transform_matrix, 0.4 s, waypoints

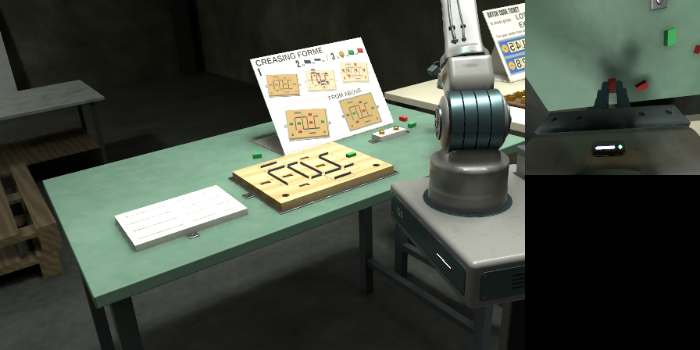R -189 -522 49, 1 0 -100, 31 -95 1, 13. Base. Camera 554 858 517, -10 -92 -38, -98 15 -10
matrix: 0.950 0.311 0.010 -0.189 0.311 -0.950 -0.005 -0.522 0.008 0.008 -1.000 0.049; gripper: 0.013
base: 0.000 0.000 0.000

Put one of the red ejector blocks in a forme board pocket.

matrix: 0.948 0.319 0.005 -0.059 0.319 -0.948 0.003 -0.452 0.006 -0.001 -1.000 0.072; gripper: 0.008
